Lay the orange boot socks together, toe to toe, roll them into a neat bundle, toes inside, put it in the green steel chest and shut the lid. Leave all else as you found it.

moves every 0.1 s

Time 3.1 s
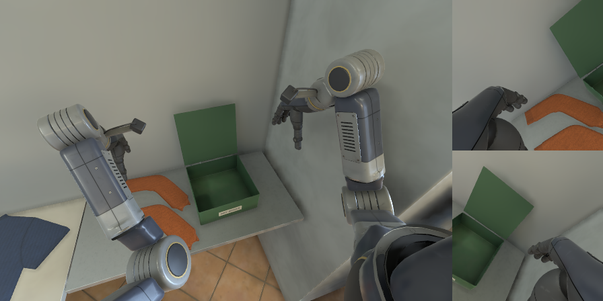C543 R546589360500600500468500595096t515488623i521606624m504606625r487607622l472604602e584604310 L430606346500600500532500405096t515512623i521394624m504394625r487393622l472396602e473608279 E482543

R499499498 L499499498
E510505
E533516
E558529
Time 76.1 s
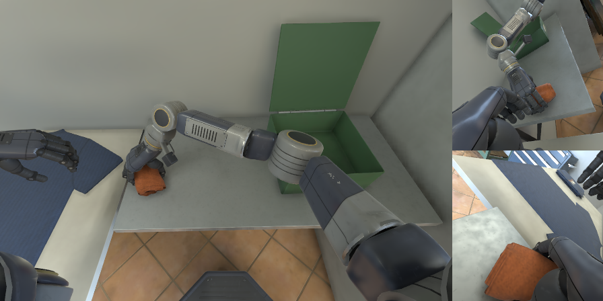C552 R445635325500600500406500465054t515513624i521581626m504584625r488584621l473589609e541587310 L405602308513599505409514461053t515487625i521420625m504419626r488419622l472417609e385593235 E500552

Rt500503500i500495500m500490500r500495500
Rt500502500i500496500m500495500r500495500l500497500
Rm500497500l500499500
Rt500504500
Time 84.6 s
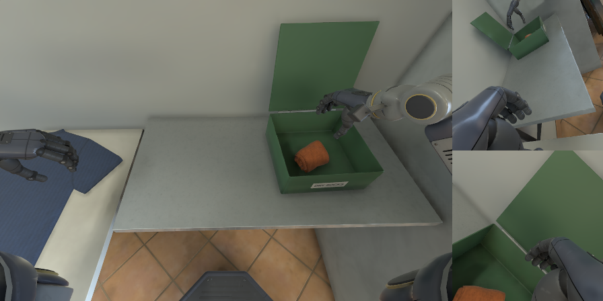C552 R576597350496598519472481594072t515503624i521590625m504590625r488591622l472592608e626587258 L405601308513599505409514461053t515487625i521420625m504419626r488419622l472417609e384593235 E500552

hold
hold
hold
hold
hold
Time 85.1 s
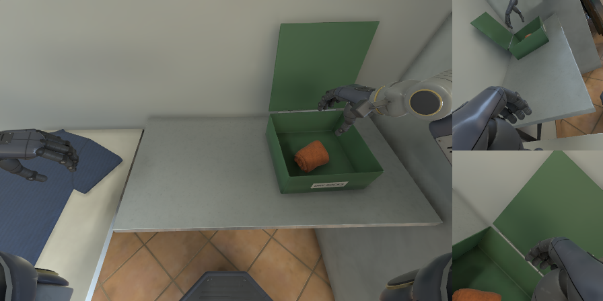C552 R576596350496598519472480594072t515503624i521590625m504590625r488591622l472592608e626586259 L405601308513599505409514461053t515487625i521420625m504419626r488419622l472417609e384593235 E500552

R494488504504501501500t500509500i500492500m500492500r500492500l500488501
R487476509507503502500t500513500i500488500m500488500r500489500l500485501
R481467513510504502500t500512500i500488500m500488500r500488500l500487500
R477461516512504502500t500505500i500494500m500497500l500498500e497486523
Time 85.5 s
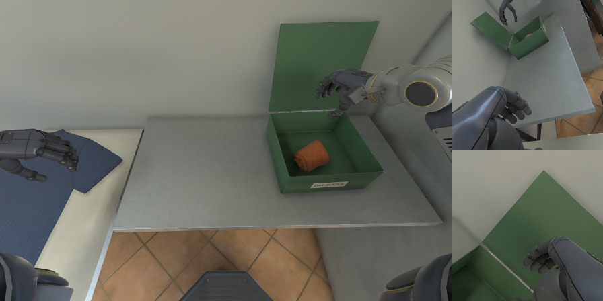C552 R570585355494595531477469592048t515515624i521578626m504578626r488579622l472577609e626584264 L405601308513599505409514461053t515487625i521420625m504419626r488419622l472417609e384593235 E500552

R475458518513505502500t501507499i500496499m500498499r500493500l500498500e495481528
R475457518513505503500t500501500i500497500m500496500r500497500e492481530
R475457517513505503500t500503500i500497500m500495500r500497500e490482530
R476457518513505503500t500508499i500495500m500498500e487482530
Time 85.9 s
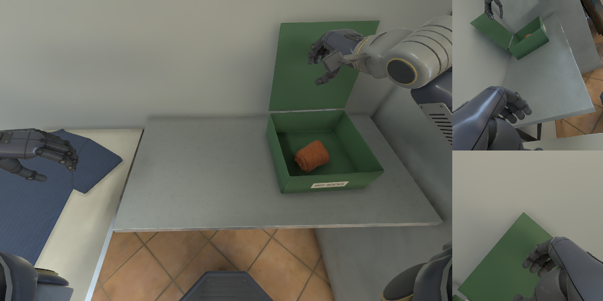C552 R558565364494587549485451586040t515519624i521574625m504574625r488575622l472576609e622575277 L405601308513599505409514461053t515487625i521420625m504419626r488419622l472417609e384593235 E500552

R475458518513505503500t502521496i499489498m500496499e485483530
R476459518513505502500t500502500i500499500m500498500e482482530
R478464522512505502500t499493501i500504500m500500501e480485529
R482471528510504502500t499489502i500506501m500501500e481487525
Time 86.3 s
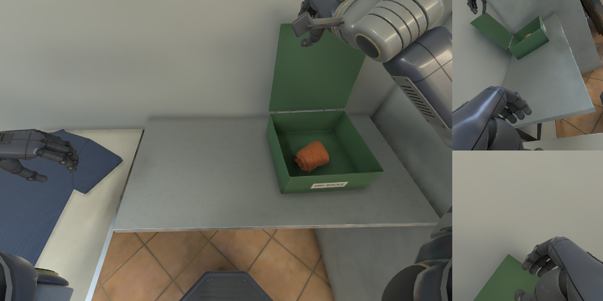C552 R548548375495577564493436576034t515523624i521572625m504573626r488574622l472576609e615567290 L405601308513599505409514461053t515487625i521420625m504419626r488419622l472417609e384593235 E500552

R489486533m500501500
R495500533502500500500
R499513525
R501521514
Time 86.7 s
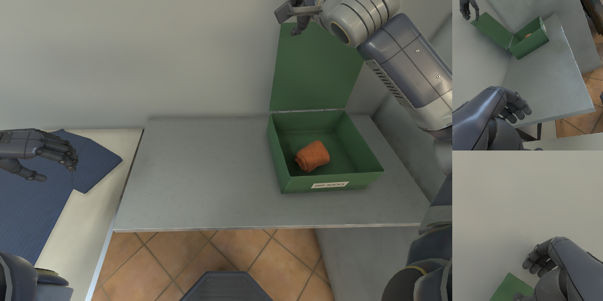C552 R545550388495575566494434575038t515521624i521573625m504573625r488574622l472576609e608566296 L405601308513599505409514461053t515487625i521420625m504419626r488419622l472417609e384593235 E500552

R501523504
R501521496e504515494
R502514484e507510491
R503506473e509507489
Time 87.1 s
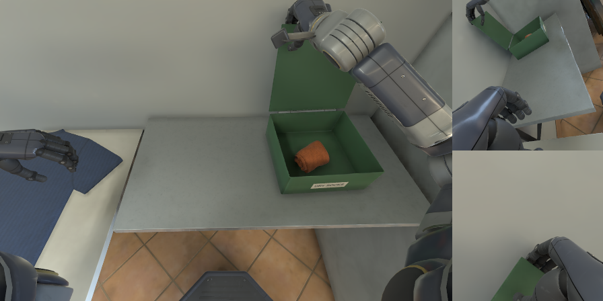C552 R546557384495574567494433574038t515521624i521575625m504573625r488575622l472578609e610573294 L405602308513599505409514461053t515487625i521420625m504419626r488419622l472417609e384593234 E500552

R504501465l501499500e511504487
R504500462e512503486
R504501461499497501500i500497500r500498499l501497501e514505482
R505503461499493501500l500496501e516507476
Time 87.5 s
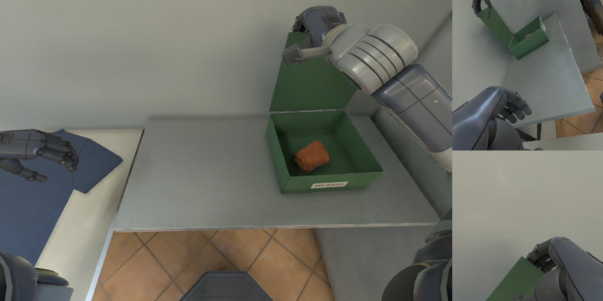C552 R547557368493574567492432573038t515520624i521574625m504573625r487574622l473578609e615575288 L405602308513599505409514461053t515487625i521420625m504419626r488419622l472417609e384593235 E500552

R505505461498491501500i500497500e517509472
R505504461498490500500i500499500l500498500e516509470
R504507462497490500500i500501500l500501499e516510468
R504510463497491500500r500501501
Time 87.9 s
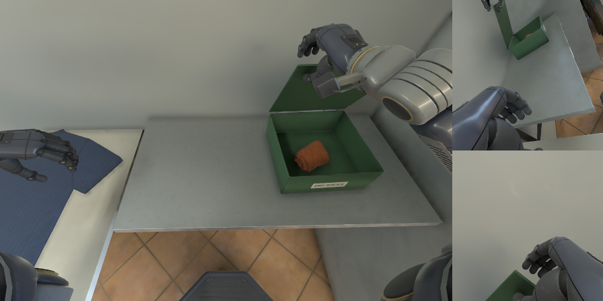C552 R548560352484576563481435573039t515519624i521573625m504573625r488573621l473575609e623579274 L405601308513599505409514461053t515487625i521420625m504419626r488419622l472417609e384593235 E500552

R504514465497491499500l500501500
R504517467497492499500
R504521469496492499500
R503525471496492499500t500502500e502521461
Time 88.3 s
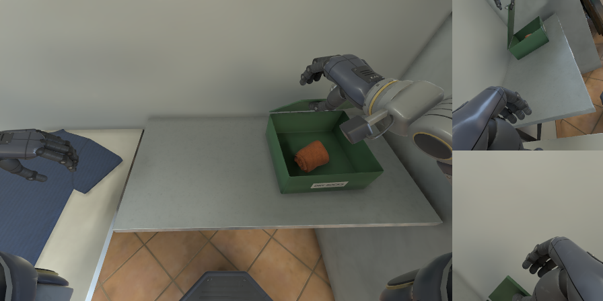C552 R550569337478579557471439573039t515519624i521573625m504573625r487574622l473576609e626587259 L405601308513599505409514461053t515487625i521420625m504419626r488419622l472417609e384593235 E500552

R503527474497492499500e498523459
R503529477497492499500e493526460
R503531480497492499500t499503500e489526461
R503533482497492499500e485525462
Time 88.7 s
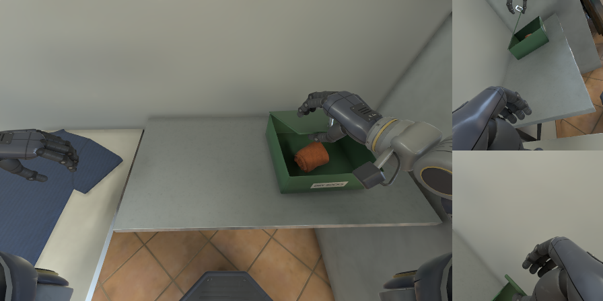C552 R551582328472581551461442572039t516520625i521573625m504573625r487574622l473576609e623599241 L405601308513599505409514461053t515487625i521420625m504419626r488419622l472417609e384593235 E500552

R503534484498494499500e481524462
R502533487498495499500
R501526491499497499500
R502518495
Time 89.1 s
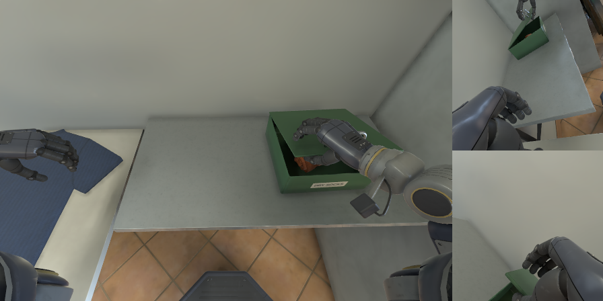C552 R551595323470582548457443570039t516520625i521573625m504573625r487574622l473576609e614609226 L405601309513599505409514461053t515487625i521420625m504419626r488419622l472417609e384593235 E500552

R502514496
R502514497499499499500t498503499e470530497
R502512497500499499500e442552511
R502508498501500499500e425555522
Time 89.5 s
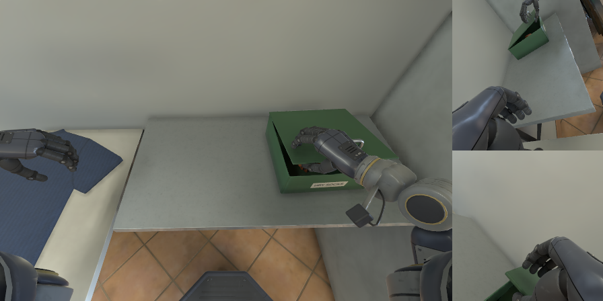C552 R551600322470582548456443569038t516520624i521573625m504573625r487574622l473576609e599622224 L405601309513599505409514461053t515487625i521420625m504419626r488419622l472417609e384593235 E500552

R502508497499500499500e417545529
R501510495t497502500e427528525
R501511495e446514516
R502509493e457507512
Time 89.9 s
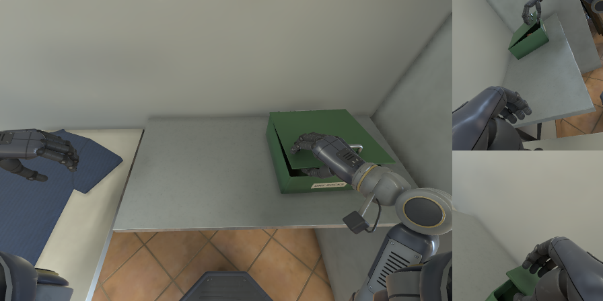C552 R551604320470583548456444570038t514521624i521573625m504573625r487574622l473576609e567636234 L405602308513599505409514461053t515487625i521420625m504419626r488419622l472417609e384593235 E500552

R502507489
R502506486
R501506486t500502499e460497511
R500506486e469495506
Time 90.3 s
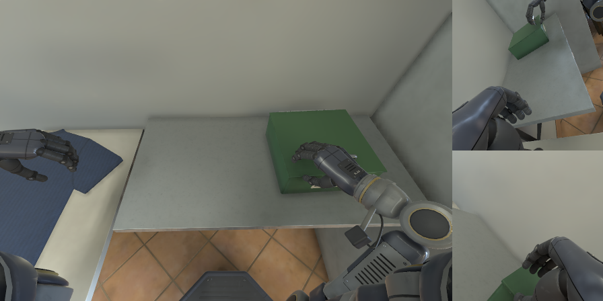C552 R552607315470583548456444570037t514522624i521573625m504573625r487574622l473576609e546636240 L405602308513599505409514461053t515487625i521420625m504419626r488419622l472417609e385593235 E500552

R501509489t501501500e473494504
R502512493t501498501e474494503
R501514496e478494500
R501513498e484495497
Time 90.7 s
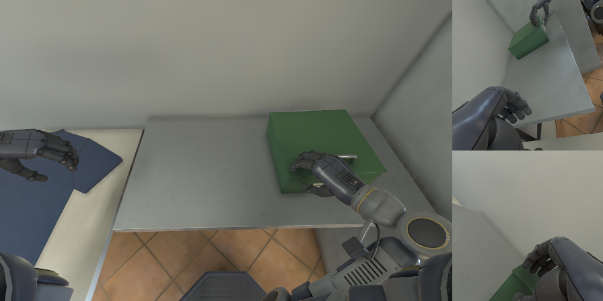C552 R552612312470583547456444570038t514520625i521573625m504573625r487574622l473576609e533633241 L405602308513599505409514461053t515487625i521420625m504419626r488419622l472417609e384593235 E500552

R501508498e493497497
hold
hold
hold
Rm500499500
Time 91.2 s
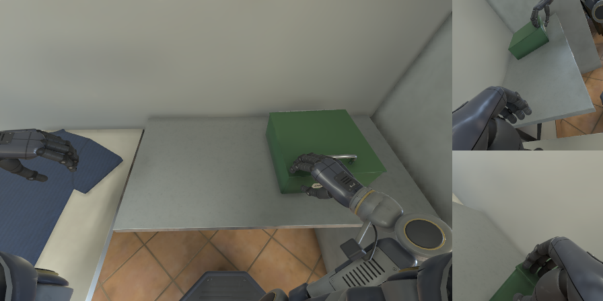C552 R552613312471583547456444570039t514520625i521573625m504574625r487574622l473576609e532632240 L405601308513599505409514461053t515487625i521420625m504419626r488419622l472417609e384593235 E500552

hold
R502500500
hold
Rm500499500
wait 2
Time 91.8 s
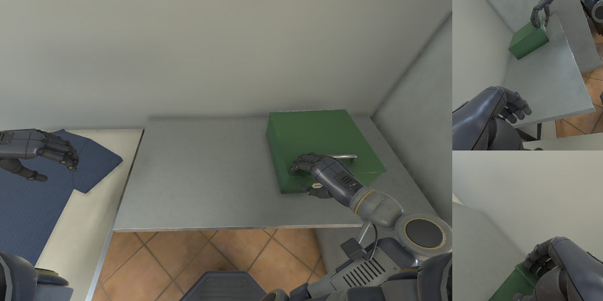C552 R552613312470583547456444570038t514520625i521573625m504574625r487574622l473576609e532633240 L405601308513599505409514461053t515487625i521420625m504419626r488419622l472417609e384593235 E500552

R502489498498500500500t501496500i500504500m500503500r500504500l500505500
R502477496496500500500t501487500i500513500m500511500r500512500l500513500e554514491
R502472493496500500500t500485500i500515500m500516500r500513500l500514499e575512490
R502470492495500500500m500512500r500511499e586504495
